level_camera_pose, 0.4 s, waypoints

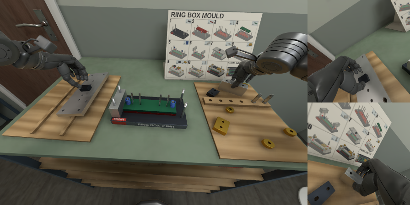R 360 282 393, 7 99 14, 45 -16 88, 25, tips 16 28 124, 21 68 125, 4 67 125, -12 67 122, -28 66 109. L -279 263 358, 17 98 9, -5 10 -99, 32, tips 15 -23 124, 21 -70 125, 4 -70 125, -12 -71 122, -27 -73 109. Base. Head -4 30. Camera 337, 2 73 69, 100 -2 0
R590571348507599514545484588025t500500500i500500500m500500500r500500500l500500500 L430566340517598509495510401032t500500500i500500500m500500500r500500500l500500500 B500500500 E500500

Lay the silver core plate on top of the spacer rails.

R590569348507599514545484588010t501521494i500487497m500494498r501496499l500499500 Li500501500 E501500
